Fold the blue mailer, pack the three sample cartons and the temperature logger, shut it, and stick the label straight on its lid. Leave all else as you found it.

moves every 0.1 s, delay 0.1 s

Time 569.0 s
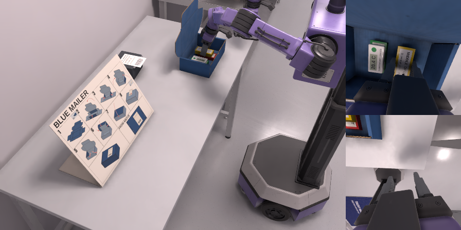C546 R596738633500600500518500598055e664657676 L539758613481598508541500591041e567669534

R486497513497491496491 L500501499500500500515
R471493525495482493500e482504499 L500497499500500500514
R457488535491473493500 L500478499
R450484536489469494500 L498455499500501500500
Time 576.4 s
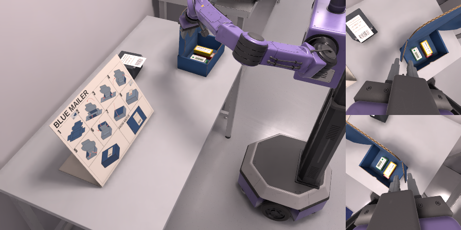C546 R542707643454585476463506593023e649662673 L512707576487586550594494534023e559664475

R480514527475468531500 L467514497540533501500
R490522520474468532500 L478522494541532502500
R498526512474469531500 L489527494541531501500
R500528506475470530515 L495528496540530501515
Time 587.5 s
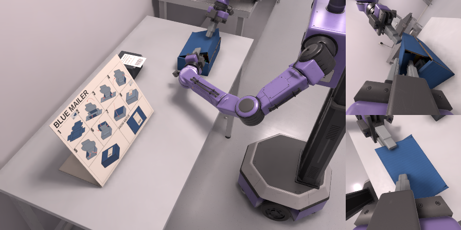C546 R542731607465585460426500567000e634666667 L530738585528507596532593483024e569721470

L501501500
L499501497
L498500493
L496499485
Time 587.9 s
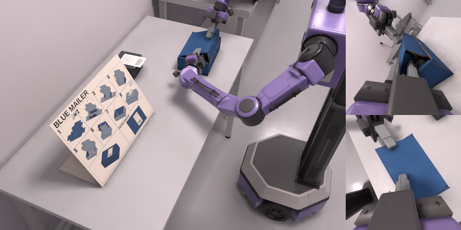C546 R542732607465585460426500567000e634666667 L530738585528508596532593483024e569721469

L494498477
L491497468e506497483
R500502500 L489496461
R503508499 L487491462
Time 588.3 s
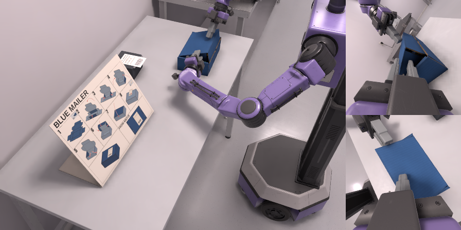C546 R542732607465585460426500567000e634667667 L528737578528508596532593483024e571720464

R505515498 L486485465
R507522498 L485479469
R507525498 L486477473
R506524498 L490482480
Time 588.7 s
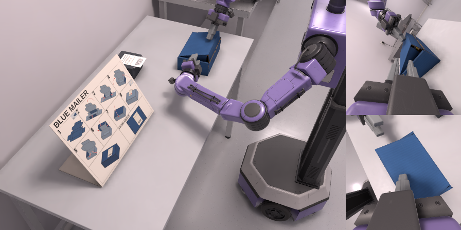C546 R543736607465585461426500567000e634668668 L524733567527508596532593483024e571716459

R505522498
R504519498e498510501
R503516499
hold
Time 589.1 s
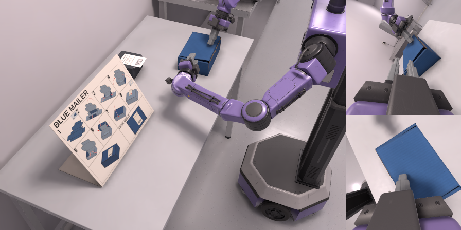C546 R545743606465585461426500567000e633670668 L522729564528508596532593483024e571715458

R501506500
hold
hold
R500482500 L490500503495491484510
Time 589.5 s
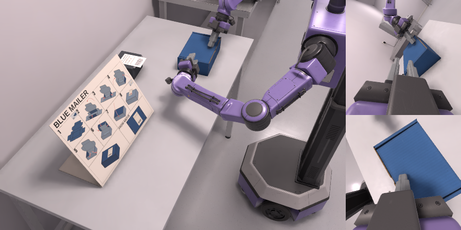C546 R545745606464585461426500567000e633671668 L522729563528508596532593483024e571715458

R500466500 L481500505489483469500
R500463500 L472499507486474455500
L470499507486470448500
L468499507489468446500
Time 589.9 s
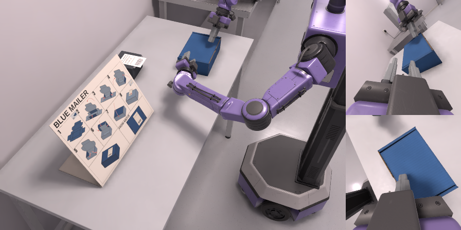C546 R545736606465585461426500567000e635667668 L516729565511512599566573483034e571710455

L467499507493466445500
L467499507497465445500e496480494
L467499506500464446500
R500499500 L468498506505463446500
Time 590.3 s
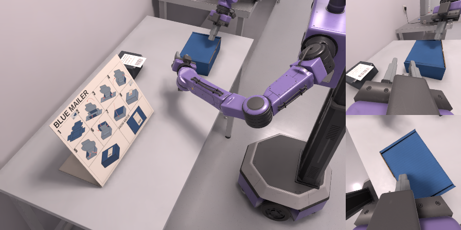C546 R545735606465585461426500567000e635667668 L506729568486519597597524509034e570704453

L467498505508462448500
L467498505512461449500
L468498504515460451500
L468498503519459453500
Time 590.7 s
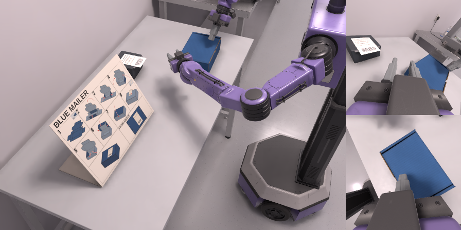C546 R545735606465585461426500567000e635667668 L496728570461525589584470545034e566695455

L468498502522458455500
L468498502525458457500
L468499502528458459500
L469499502532458462500
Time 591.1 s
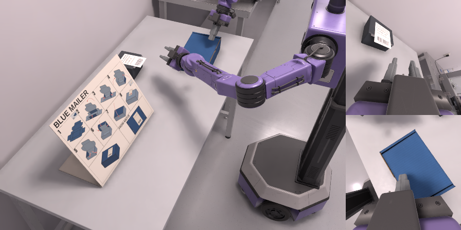C546 R545735606465585461426500567000e635667668 L486727571438528573537428559034e561688461

L470499502534457465500
L471498502537457468500
L473498503537459472500e491522531
L481499502529469480500
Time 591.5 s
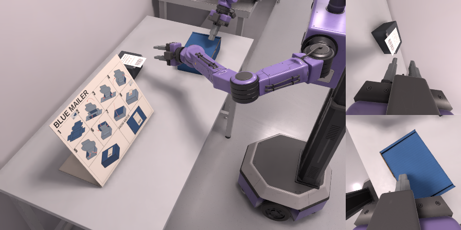C546 R545735606465585461426500567000e635667668 L477726571421530552486407533034e558692469

L489500501518481489500
hold
hold
hold
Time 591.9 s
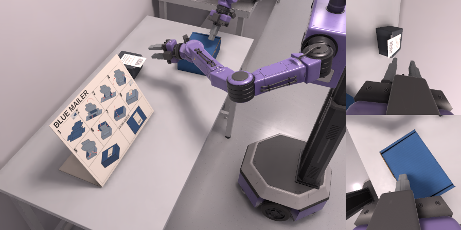C546 R545735606465585461426500567000e635667668 L474726571416531544472405514034e557695473

hold
hold
hold
L500500501
L500499501
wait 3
L497518501503500506500
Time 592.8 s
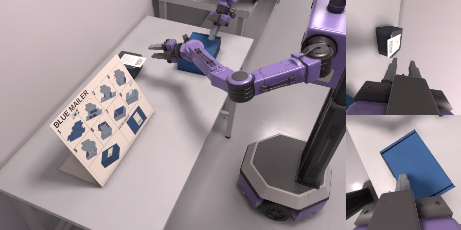C546 R545735606465585461426500567000e635667668 L474726572416531544473405514034e557695474

L494536502506499511500
L490551503508499516500
L487554505509500517500
L480545507507501513500e510545528
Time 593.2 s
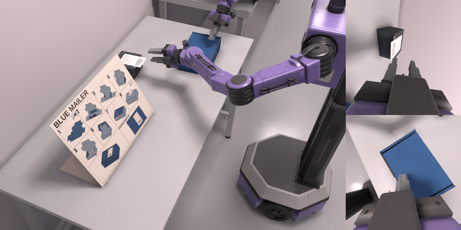C546 R545735606465585461426500567000e635667668 L472735572412520544482402509034e559706477

L474532510504501508500
L470519511
L470510510501500502500
L478505508
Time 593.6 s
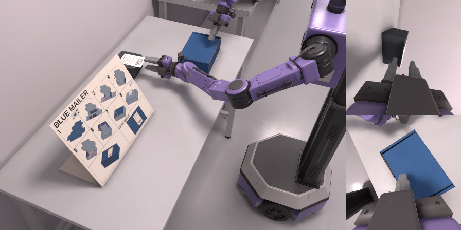C546 R545735606465585461426500567000e635666668 L464745575411509545492400504034e560713487

hold
hold
L499499500500500500466
L500499500
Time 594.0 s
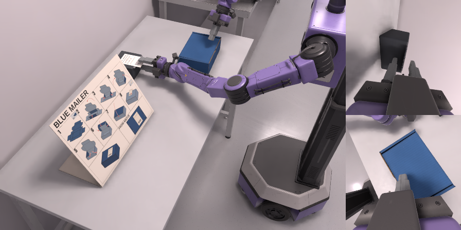C546 R545735606465585461426500567000e635666668 L460746577411509545492400504034e560714491

hold
hold
hold
hold
hold
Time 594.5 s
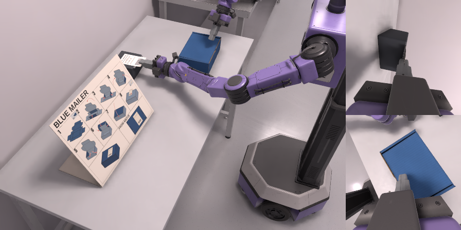C546 R545735606465585461426500567000e635666668 L460745577411508545493400503000e560714491

hold
L501502499
L508496497
L518488494
L527476491499500499500
L531463488499500498500
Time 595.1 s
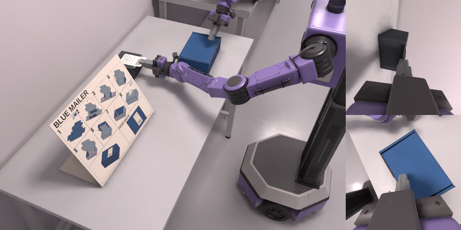C546 R545735607465585460426500567000e635667668 L461745577411509546492400504000e560713489

L532455488498500497500e498475461
L530453490498500497500
L522464493
L514477496
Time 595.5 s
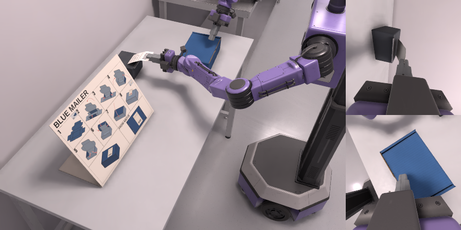C546 R545735606465585461426500567000e635667668 L471733573411511545490401505000e559706477

hold
hold
hold
hold
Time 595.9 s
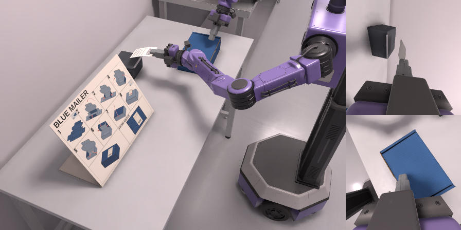C546 R545735606465585461426500567000e635667668 L474727572412512545489401505000e559703473

R489489501503493499526 L519495509500499500500
R477479501507486497500 L538490518500498500500
R467469502509480495500 L555486527500497500500
R463466502510477494500 L562485530500497500500e496499512
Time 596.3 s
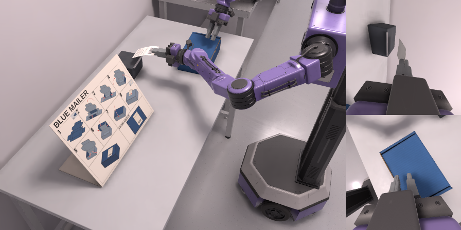C546 R542732607469587461421499561026e630666664 L480726575411512544489401505000e559703474

R462463501509476494500 L565485531500497500500e496502517
R464464501508476495500 L566487532500496500500
R474473500505482496500 L567491532
R485484500503489498500 L567497532500496500500
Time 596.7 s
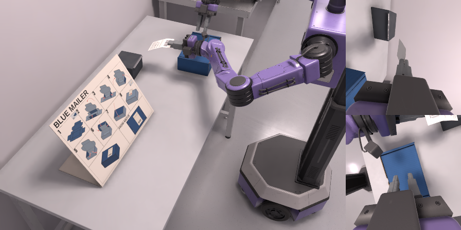C546 R530721608484592464408500540026e618665652 L499722584410512541489401505000e558703480

L567505532500496501500e497510540
L567512532500496501500e500515545
L566518532500496501500
L565521531500496500500
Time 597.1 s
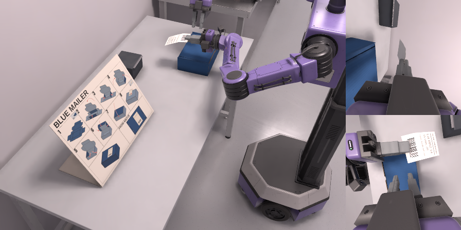C546 R528719608488593464406500534026e616665649 L519723593408511538490401505000e557706492

L565522531500496500500
L562520530
L546515522501498500500
L528509513
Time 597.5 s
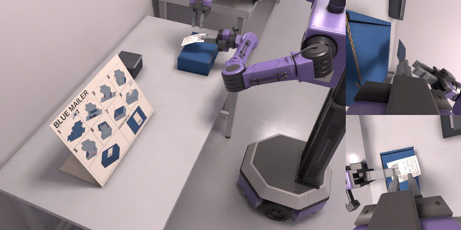C546 R528719608487593465406500534026e616665649 L538729602407511535490401504000e560710508

L512504505500499500500
hold
hold
hold
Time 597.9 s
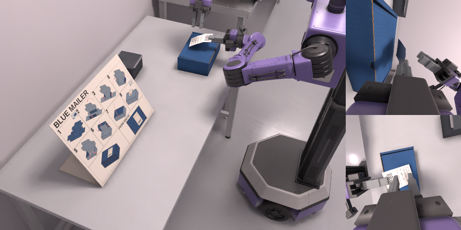C546 R528719608487593465406500534026e616665649 L543731604406511534490401504000e560710511

L500502499501504500500e500506489
L499505498501509500500e498506480
L499508496502513499500
L499509495502514499500
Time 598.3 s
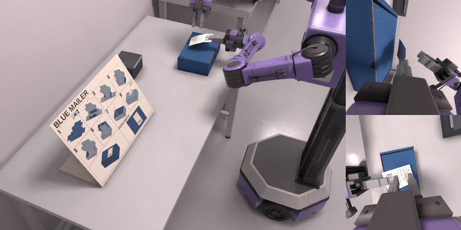C546 R528719608487593465406500534026e616665649 L543732604408511538490401504000e560712506

L500512496501511500500
R500501500 L500516498
R501510501 L501519500499503498500
R501520502 L500519500498501495500
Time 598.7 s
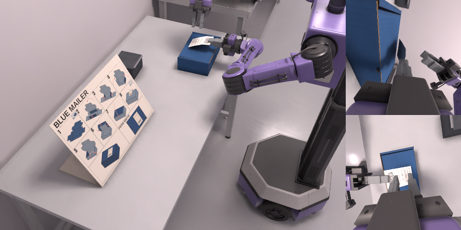C546 R528719608487593465406500534026e616666649 L542735603413510548490401504000e560713501

R501529503 L500517500497500490500
R501534504e500517506 L500516500495500485500
R501535504 L500513500493500481500
R502536504 L500510500492500479500
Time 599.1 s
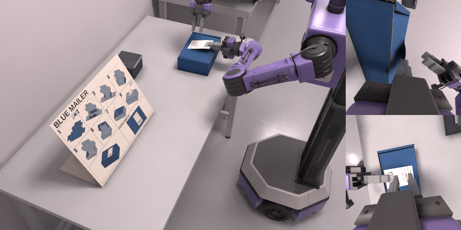C546 R528727608487593465406500534026e615670651 L542741603414521548480402507000e560713500

R502535504 L501506500492500479500e499498496
R502535504500501500500 L501504500493500481500e499498497
R501533503 L501502500495500486500
R500530502
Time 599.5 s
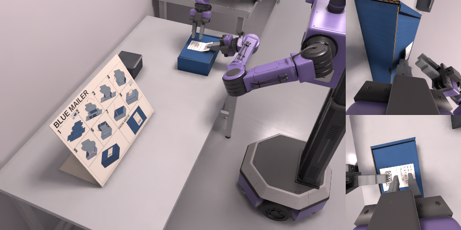C546 R528737610487593465406500534026e615674652 L542743603421542545460409515000e559712499

R500524501
R500518500
R500511500
L501500500500500500516
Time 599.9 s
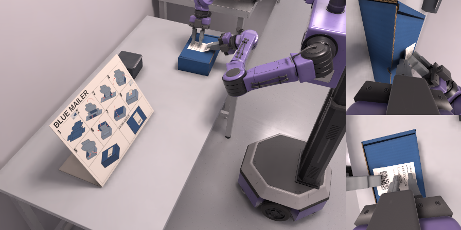C546 R528744610487593465406500535026e615677652 L542743603423546544456412516000e559712499

hold
hold
L502503499
hold
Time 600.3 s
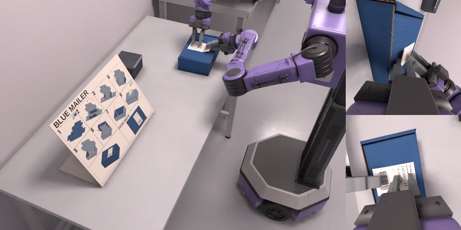C546 R528744610486593465406499535026e615677652 L542742603423545544457411516014e559711499

L501502499
L501500499
L505497497
L510494494
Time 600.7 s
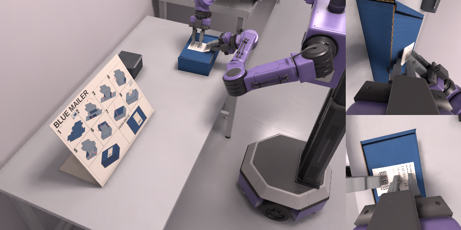C546 R528744610486593465406499535026e615677652 L542742603423545544457411516015e559711499

L517490490
R501504500 L522484487500500499500
R502497499 L530472483
R506491498 L534461480e492477499
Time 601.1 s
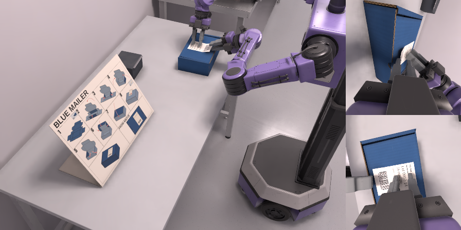C546 R528744610486593465406499535026e615677652 L548739600423546544456412516016e558708498

R519488493 L528466484
R530489489e519488520 L519477489
R531497489
R522507492
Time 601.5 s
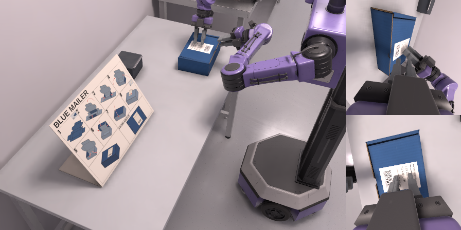C546 R532742609487593465406500535026e617674654 L555730596424547545456412516016e556704498

R511512496 L500499500
R505514498
R502510499
hold
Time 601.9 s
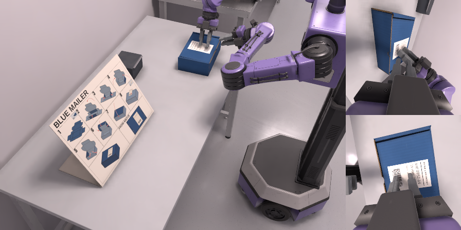C546 R538745607487593465406500535026e620674658 L556729595423547544456412516016e556703498

hold
hold
hold
hold
R503486501 L518500494500500500534
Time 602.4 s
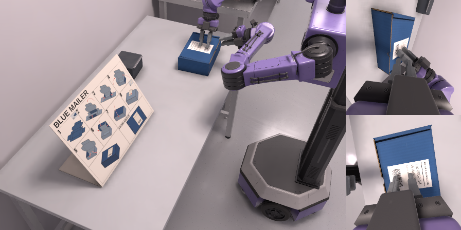C546 R538745607486593465406499535026e620674658 L556729595423546544456412516016e556703498

R505469504500500499524 L533500488
R510455509 L534500488
R516449514e519478513 L524499491
R522450518
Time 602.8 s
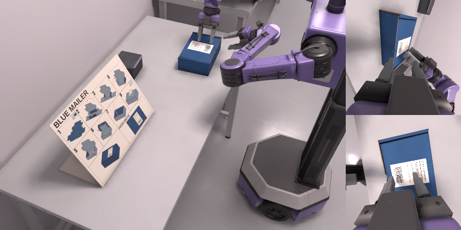C546 R540735609486593465406500535050e624669660 L564729592423546545456412516050e556700501

R522454521
R517466517
hold
hold
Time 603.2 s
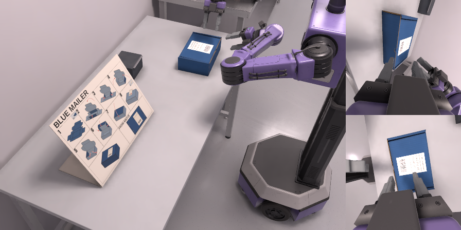C546 R546723614486593465406500535050e630664664 L565729592423546544456412516050e556700502

hold
hold
hold
hold
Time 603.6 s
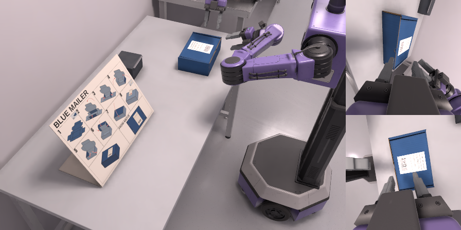C546 R546722614487593465406500535050e631664664 L565729592423547544456412516050e555700502

hold
hold
hold
hold
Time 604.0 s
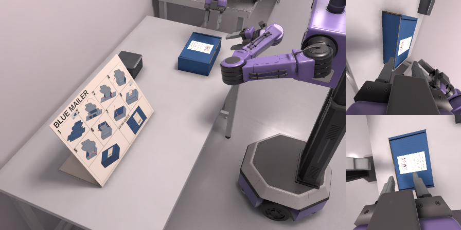C546 R546722614487593465406500535050e631664664 L565729592423546544456412516050e556700502

hold
hold
hold
hold
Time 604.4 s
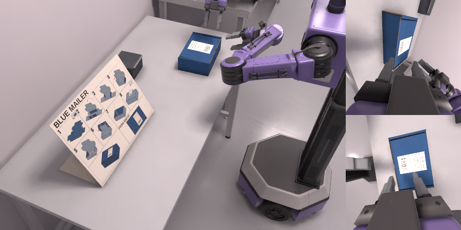C546 R546722614487593465406500535050e631664664 L565729592423547544456412516050e556700502

done
